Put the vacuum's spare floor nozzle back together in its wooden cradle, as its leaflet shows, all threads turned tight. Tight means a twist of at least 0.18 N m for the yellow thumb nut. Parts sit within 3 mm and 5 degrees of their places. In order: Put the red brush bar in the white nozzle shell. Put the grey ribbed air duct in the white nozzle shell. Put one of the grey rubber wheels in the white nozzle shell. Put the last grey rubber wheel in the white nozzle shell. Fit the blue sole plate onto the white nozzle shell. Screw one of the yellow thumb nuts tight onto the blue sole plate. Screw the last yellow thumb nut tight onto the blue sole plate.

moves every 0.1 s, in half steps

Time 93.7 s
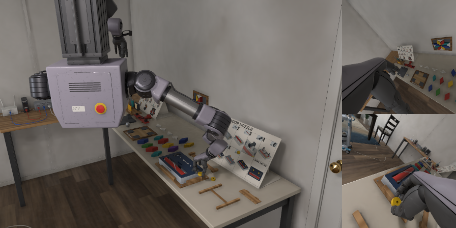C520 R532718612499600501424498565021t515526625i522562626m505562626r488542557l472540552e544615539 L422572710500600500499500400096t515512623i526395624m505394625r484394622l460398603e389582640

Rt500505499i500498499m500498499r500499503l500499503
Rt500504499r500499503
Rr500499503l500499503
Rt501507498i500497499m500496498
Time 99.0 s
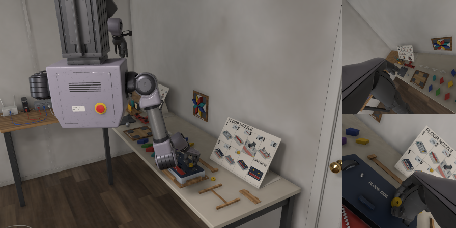C520 R522722642500600501588499548021t514525625i522561625m505561625r488542557l472540552e486661550 L422572710500600500499500400096t515512623i526395624m505394625r484394622l460398603e389582640

R504500500500616496500t503515497i500496499m500496499l500501499
R504500500500618498500r500501499
R504500500498616498500i500495499m500495499
R504502498498618498500
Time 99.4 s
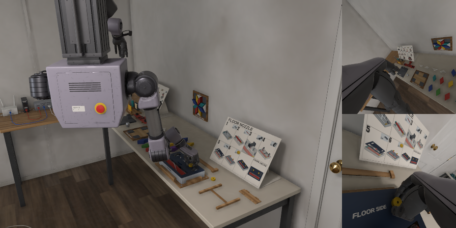C520 R522722642501600501598499478021t514526625i522561625m505561625r488543556l472540551e480662571 L422572710500600500499500400096t515512623i526395624m505394625r484394622l460398603e389583640

R502500498498600498500t502508498i500498499m500497499
R502500498498562500500t500501500i500500499m500499500r500499501
R502502500498524500500t500499500i500501500m500500499
Rt500499500m500500499
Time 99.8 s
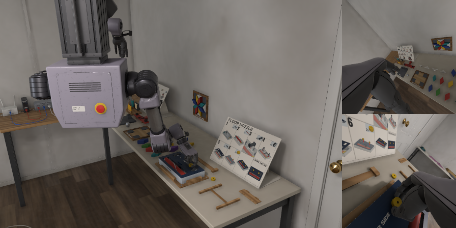C520 R523722642501600499570499429022t514525625i522562625m505562626r488543556l472540551e481659584 L422572710500600500499500400096t515512623i526395624m505394625r484394622l460398603e389582640

R502500500t501499500i500501501m500501500
Rt501499500i500501500m500502500
Rt501495500i500504500m500505500
Rt501494500i501508500m500510500r500499504l500498504
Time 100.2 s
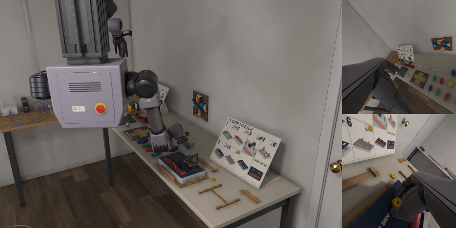C520 R523722642501600498569498428026t514522625i522564626m505563625r488542557l472540551e481658584 L422572710500600500499500400096t515512623i526395624m505394625r484394622l460398603e389582640

Rt501497500i501508500m500511500r500499505l501497505
Rt500501500m500510501r500499505l501498506
Rt500503500m500509501r500499505l500499505
R502502496t500503500r500499504
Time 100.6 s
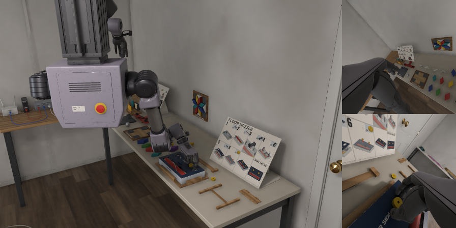C520 R523722642501600498569498428036t515520625i523571626m505571624r489541563l473538557e481658584 L422572710500600500499500400096t515512623i526395624m505394625r484394622l460398603e389582640

hold
Rr500500502l500500501
R500502496500496500500t500501500i500499500m500504502
R498502498500458500500m500500502
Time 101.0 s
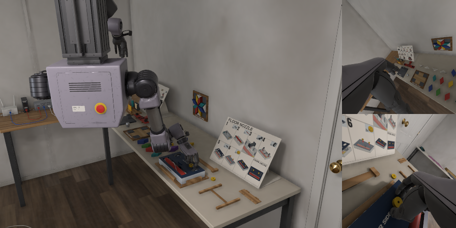C520 R523722642501600499570498429035t515522625i523571626m505572624r489540566l473538559e481658584 L422572710500600500499500400096t515512623i526395624m505394625r484394622l460398603e389582640

R494504499500414500500
R494504497500390500500
R496500498502382500500m500498500
R498500498502382500500m500499499
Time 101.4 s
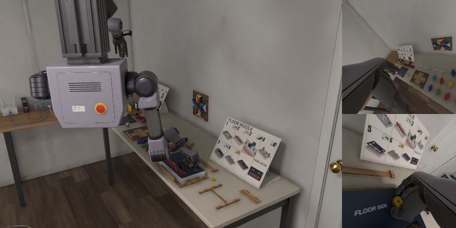C520 R522722642501600499598498480033t515523625i523571626m505572626r489540566l473538559e479662565 L422572710500600500499500400096t515512623i526395624m505394625r484394622l460398603e389582640

R496500498502382500500m500499499
R496500498502384500500
R498500498502384500500
R498500498502384500500
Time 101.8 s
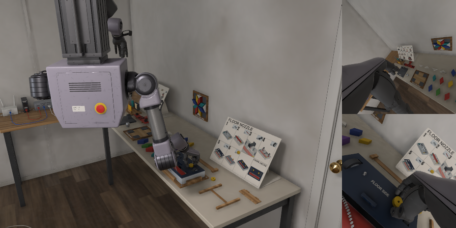C520 R521722642501600500573499568032t515523625i523571626m505571625r489540566l473538559e489660545 L422572710500600500499500400096t515512623i526395624m505394625r484394622l460398603e389582640

R500500498502384500500
R500500496502388500500
R500500496500394502500t499499500
R500500496500400502500
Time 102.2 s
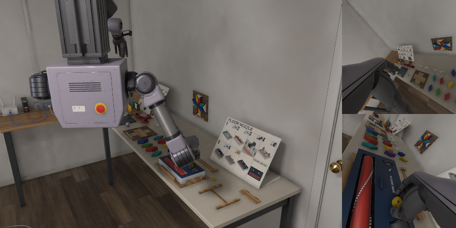C520 R521722641501600501513499599032t516523625i523571626m505571625r489540566l473538559e508651540 L422572710500600500499500400096t515512623i526395624m505394625r484394622l460398603e389582640

R502500498500400502500
R500500498500400502500
R500500498500394502500t498498500
R500500498500390502500
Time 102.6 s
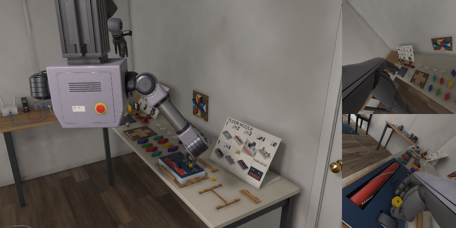C520 R521722641500600500436500577032t515523624i523571626m505571625r489540566l473538559e522644550 L422572710500600500499500400096t515512623i526395624m505394625r484394622l460398603e389582640

R500500500500386502500
R500500500500384504500
R500500498498384502500
R498500500498394502500t500501500i500497500m500498500
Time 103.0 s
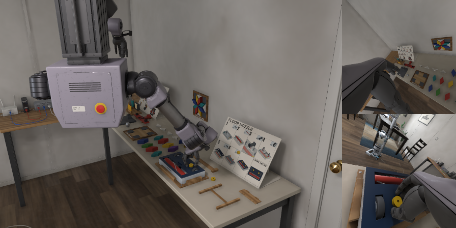C520 R522722641499600501400499506033t514523624i523571626m505571625r489540566l473538559e518646573 L422572710500600500499500400096t515512623i526395624m505394625r484394622l460398603e389582640

R496498502498428502500t501505500i499494500m500495500
R498498500498468500500
R500500498498490498500i500495500m500495500
Rt500501500i500499500m500499500
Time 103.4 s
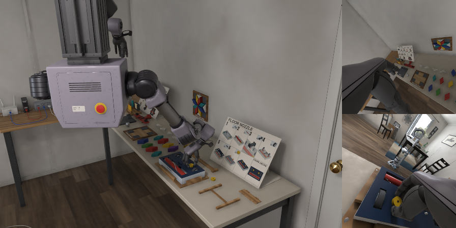C520 R522722641499600500404499473024t515526624i522565626m505566625r489540566l473538559e513647583 L422572710500600500499500400096t515512623i526395624m505394625r484394622l460398603e389582640

Rt501515496i499492498m500494498r500500498l500500499
Rt503530489i499486494m500488494r500500497l500500497
Rt504536485i499482493m500485493
Rt504532487i499484494m500487494r500500497
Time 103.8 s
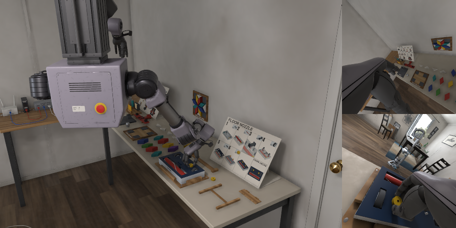C520 R522722641499600499404499473019t515529624i522563625m505563624r489540564l473538557e512647584 L422572710500600500499500400096t515512623i526395624m505394625r484394622l460398603e389582640

Rt504532487i499482494m500486494r500500497l500500498
R500500500500508500500t504530488i499483494l500500498
R500500500500546500500t504527490i499485495m500488495r500500497l500500498
R500500500500588500500t503524492i499487496m500490496l500500498
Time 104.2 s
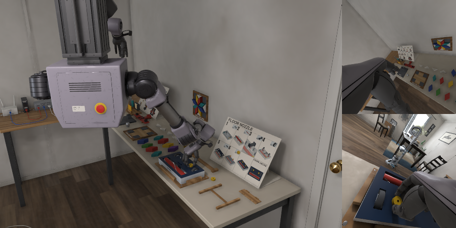C520 R521722641499600500401499486019t514529624i522563625m505563624r489540560l473538555e514647580 L422571710500600500499500400096t515512623i526395624m505394625r484394622l460398603e389582640

R500500498500612500500t503521493i499488496m500491497r500501497l500501498
R500500498502614500500t503519494i499489496m500492497r500501497l500501498
R500500498502616500500t503517495i499489497l500501498
R500502500502612500500t503516496i499490497m500493497r500501498
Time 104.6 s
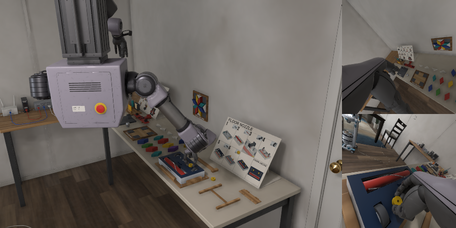C520 R521722641500600500422500562020t514529624i522563625m505564625r488541557l473539552e523644556 L422572710500600500499500400096t515512623i526395624m505394625r484394622l460398603e389582640

R500502500502606500500l500501499
R498502500502606500500t503516496r500502499l500501499
R500500500504602500500i499491497m500494498
R500500500504602500500
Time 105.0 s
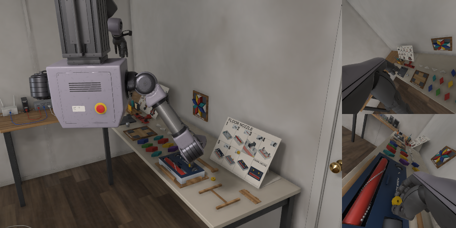C520 R521722641499600500485499599020t515528624i522563625m505564624r488543555l472540551e514648541 L422572710500600500499500400096t515512623i526395624m505394625r484394622l460398603e389582640

R500500502502604498500
R500502502500610498500
R500502502500614498500
R502500502500616496500
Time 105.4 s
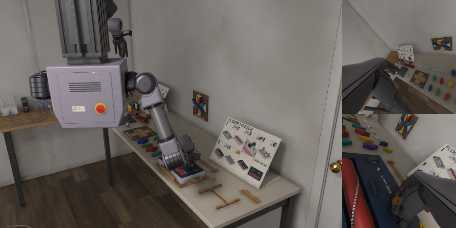C520 R521722641499600501550499587020t515529624i522563625m505564625r488543555l472540551e495658542 L422572710500600500499500400096t515512623i526395624m505394625r484394622l460398603e389582640

R502500502500618496500
R502500502500616498500
R502500500500616498500
R502500500498616498500
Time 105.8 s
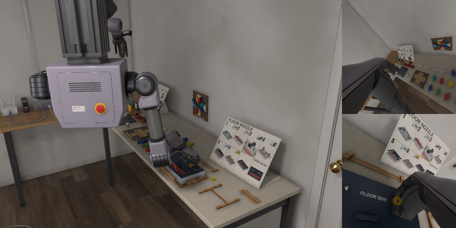C520 R522722642500600501599499510020t515528624i522563625m505564624r488543555l472540551e481662559 L422572710500600500499500400096t515512623i526395624m505394625r484394622l460398603e389582640

R502500500498616498500
R502500500496618498500
R502500498496602498500t501510498i500494499m500496499
R502500498498562498500t501502500i500499500m500499500
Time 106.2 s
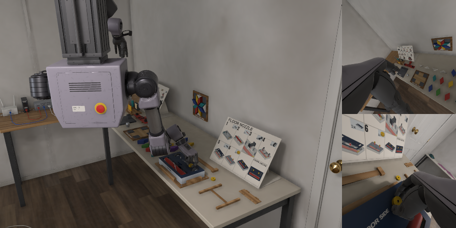C520 R522722642501600500577499436020t514528624i522563625m505564625r488543555l472540551e480660580 L422572710500600500499500400096t515512623i526395624m505394625r484394622l460398603e389583640

R502500498498526500500t501500500i500501500m500501500
Rt501500500
R500502500498502500500t501500500i500501500m500501500
Rt501499500i500501500m500501500
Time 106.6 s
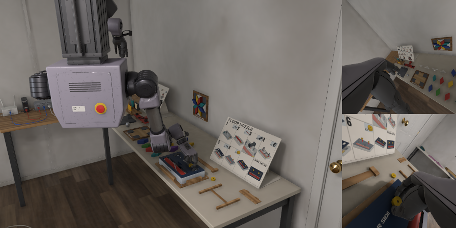C520 R522722641501600499569498428023t514526625i522565625m505565625r488543555l472540551e481659584 L422572710500600500499500400096t515512623i526395624m505394625r484394622l460398603e389582640

Rt501496500i500505500m500505500
Rt501494500i501508500m500508500r500498504l500499503
Ri501506500m500509501r500497506l500499504
Rt500495500m500509501r500498507l500499505
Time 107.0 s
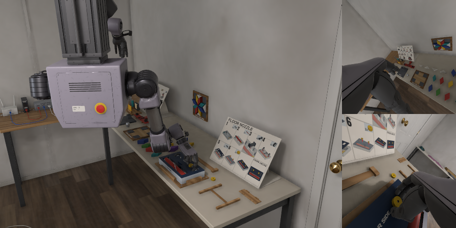C520 R522722642501600499569498428034t515522625i523572626m505570624r488541559l473539553e481659584 L422572710500600500499500400096t515512623i526395624m505394625r484394622l460398603e389582640

Rt500499500m500507501r500499506l500499505
R502502498500482500500t500501500i500499500r500499505l500499504
R500502498500440500500l500499503
R498502496500402500500t500502500m500504501
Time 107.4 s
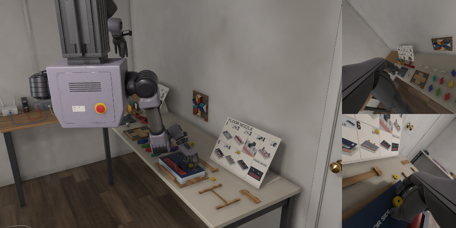C520 R522722642501600499575498434036t515521625i523572625m505573625r489540565l473538558e480660580 L422571710500600500499500400096t515512623i526395624m505394625r484394622l460398603e389582640

R496502496500384500500m500502501
R496500498500384500500t499501500m500496500
R496500498500382500500m500495500
R498500498502382500500
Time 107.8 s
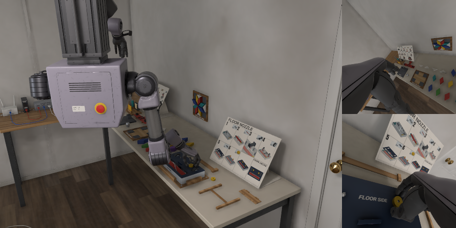C520 R521722642501600499600499509034t515523624i523571625m505574626r489540566l473537559e481662557 L422572710500600500499500400096t515512623i526395624m505394625r484394622l460398603e389582640

R498500498502382500500
R498500498502380500500
R498500498502384500500t499499500
R500500496502386500500
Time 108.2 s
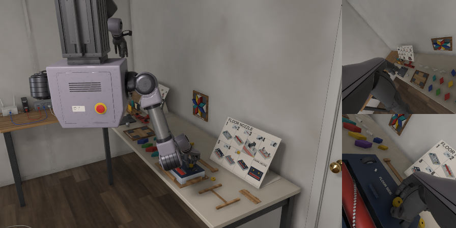C520 R521722642501600500551499586032t515524624i523571625m505571626r489540566l473537559e495657542 L422572710500600500499500400096t515512623i526395624m505394625r484394622l460398603e389582640

R502500496502392502500
R502500498502396502500t499498500
R502500498500396502500
R500502498500398502500
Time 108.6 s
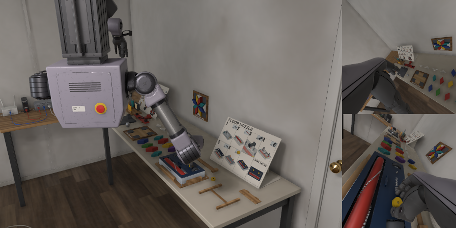C520 R521722641500600501478500597033t515524624i523571625m505571626r489540566l473537559e515648542 L422572710500600500499500400096t515512623i526395624m505394625r484394622l460398603e389582640

R502502498500396502500
R500500496500392502500
R500500496500388502500
R500500498500382502500
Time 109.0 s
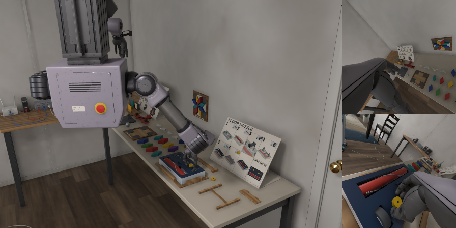C520 R521722641500600501416500555033t515523624i523571625m505571625r489540566l473537559e523644558 L422572710500600500499500400096t515512623i526395624m505394625r484394622l460398603e389583640

R500500500500382502500
R500500500498382502500i500499500m500499500
R498500500498408502500t500503500i500496500m500496500
R496500502498448502500t500504500i499495500m500495500
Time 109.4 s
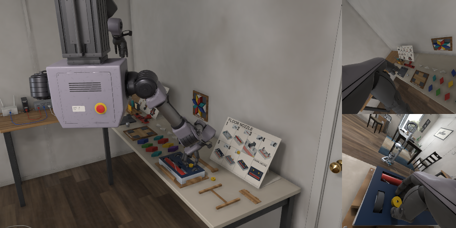C520 R521722641498600501402498481032t515523624i523570625m505570626r489540566l473537559e514647581 L422572710500600500499500400096t515512623i526395624m505394625r484394622l460398603e389582640

R500500498i499495500m500494500
R500500498498496498500t501500500i500499500m500499500
Rt501514496i499493498m500494497r500501499l500500499
Rt503528490i499487495m500488494r500500497l500500498
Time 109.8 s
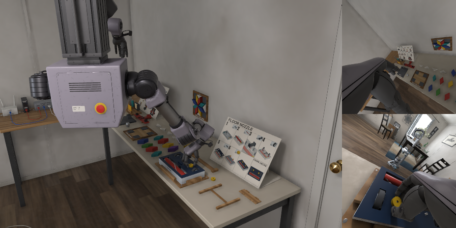C520 R521722641499600500404499473026t515525624i522566625m505566625r489540566l473537559e512647583 L422572710500600500499500400096t515512623i526395624m505394625r484394622l460398603e389582640

Rt504537484i499483493m500484492l500500497
Rt504534486r500500497
R498500502500528500500t505535485i499482494m500485494r500500497l500500498
R498500502500574500500l500500498
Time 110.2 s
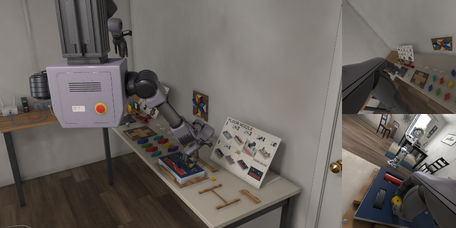C520 R521722641499600500402499480019t514529623i522563624m505563624r489540562l473537556e513647582 L422571710500600500499500400096t515512623i526395624m505394625r484394622l460398603e389582640

R500500498500606500500t505533486i499483494r500500497l500500498
R498500498502616500500t505530488i499484494m500486494l500500498
R498500498502616500500t504526490i499486495m500487495r500501497l500501498
R500500500502612502500t504523492i499487496m500489496l500501498
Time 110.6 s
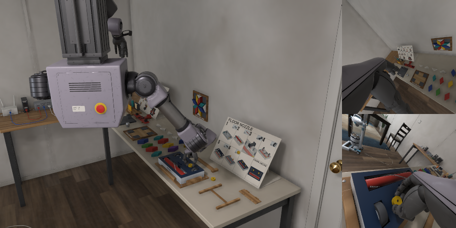C520 R521722641500600500417500555019t514529623i522564625m505563624r489540559l473538554e522645558 L422572710500600500499500400096t515512623i526395624m505394625r484394622l460398603e389582640

R500502500502610502500t504520493i499489496m500491496r500501498l500501498
R500502500502604500500t504519494i499490497r500501498
R498500502502602500500t503518495m500492497l500501499
R498500502502602498500t502519494r500501499
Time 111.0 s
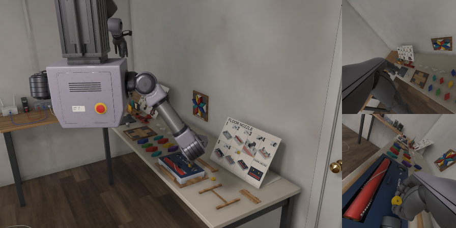C520 R521722641499600500478500597020t515529624i522564625m505563624r488542556l473539552e516648542 L422572710500600500499500400096t515512623i526395624m505394625r484394622l460398603e389582640

R498500502502602498500r500501499l500501499
R498500502502608498500l500501499
R500500504502614498500t503521493i499489496m500491496r500501500
R500500504502616496500
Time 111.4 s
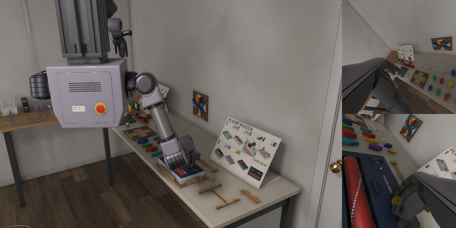C520 R521722641499600501552500586020t515529624i522564625m505563624r488543555l472540551e496657541 L422572710500600500499500400096t515512623i526395624m505394625r484394622l460398603e389582640

R500500504500616496500t504522492
R502500504500618498500t504523492i499488496m500490496
R502500502500618498500t504524491
R502500502500618498500t504525491i499487496
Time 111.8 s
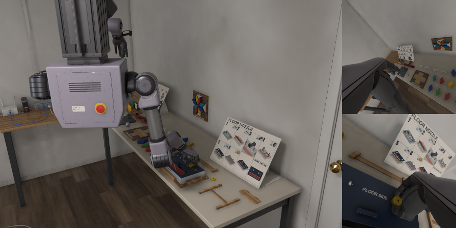C520 R521722642500600501598499519019t515529624i522564625m505563624r488543556l472540550e481662556 L422572710500600500499500400096t515512623i526395624m505394625r484394622l460398603e389582640

R502500502498618498500
R502500500498618498500
R502498500498612498500t503519494i499490497m500492497
R502498500496578498500t501507498i500496499m500497499
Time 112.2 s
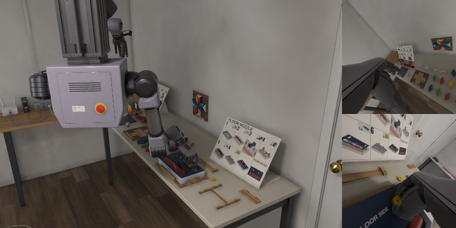C520 R522722642501600500581499441019t515529624i522564625m505563624r488543556l472540550e479660579 L422572710500600500499500400096t515512623i526395624m505394625r484394622l460398603e389583640

R502500500496540500500t500499500i500501500m500501500
R502500498
Ri500501500m500501500
Rt501500500i500501500m500501500
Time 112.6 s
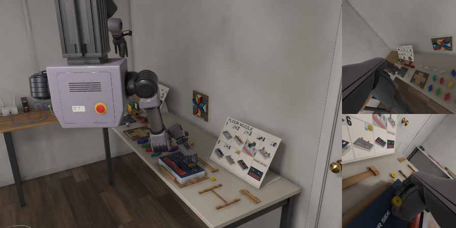C520 R522722642501600499569498428023t514527624i522566625m505564625r488543556l472540550e481659584 L422572710500600500499500400096t515512623i526395624m505394625r484394622l460398603e389582640

Rt500498500i500503500m500503500
Rt500495500i501506500m500507500r500499502l500499502
Rt500494500m500508500r500499505l501498505
Rt501496500i500503500m500509500r500499505l501498507
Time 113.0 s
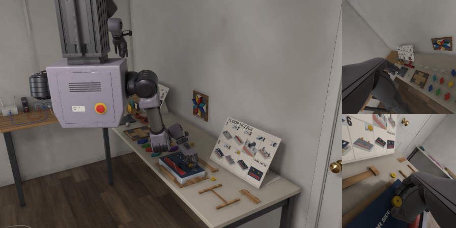C520 R522722642501600498569498428033t515522624i523571625m505569624r488542559l473538554e481658584 L422572710500600500499500400096t515512623i526395624m505394625r484394622l460398603e389582640

Rt501499500m500507501r500499505
R500502498500498500500t500501500m500504501r500498506l500500505
R500502500502462500500t500504500i500499500m500501501l500500502
R500502500502418500500t501511499i500496500m500497500r500499501l500500499
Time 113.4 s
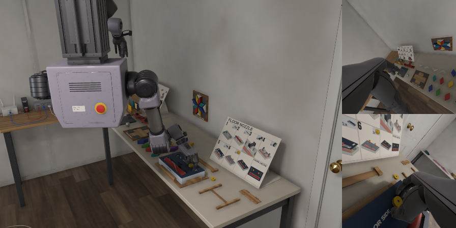C520 R522722642501600499581499441033t515523624i523571625m505572625r489540565l473538559e480659582 L422571710500600500499500400096t515512623i526395624m505394625r484394622l460398603e389582640

R498502498500392500500t501518496i499492498m500492498r500500497
R498500500500384500500t500497501i500501501m500499501r500500501l500500501
R498500498500382498500
R500498498502382500500t498490501m500503501
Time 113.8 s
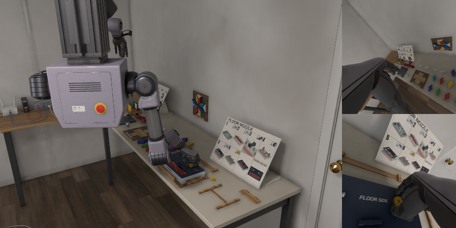C520 R522722642502600499598498519029t516526624i523570626m505570625r489540566l473538559e480662560 L422572710500600500499500400096t515512623i526395624m505394625r484394622l460398603e389582640

R498500498502382500500t498492501i500501500
R498500498502382500500
R496500498502382500500t499498500
R498500496502382502500
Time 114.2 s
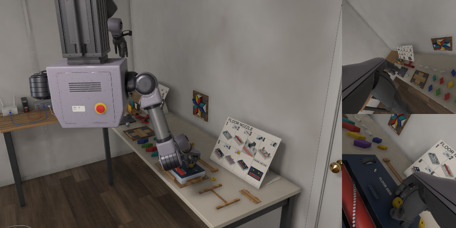C520 R521722642501600500551499586035t515520624i523570626m505571625r489540566l473538560e493658543 L422572710500600500499500400096t515512623i526395624m505394625r484394622l460398603e389582640

R500500496502386502500
R502500498502394502500t499500500
R500500498502398502500
R502502498500398500500t499501501
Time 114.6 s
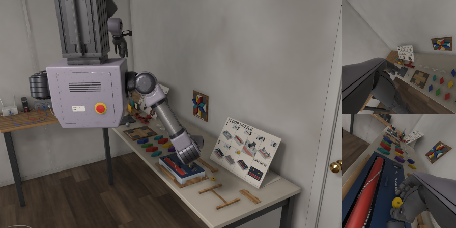C520 R521722642500600501488499599035t515521624i523570626m505571625r489540566l473538560e512649541 L422572710500600500499500400096t515512623i526395624m505394625r484394622l460398603e389582640

R502502498500396500500
R500502498500394502500
R500500496500388504500t499500500
R500500498500384504500t498499500
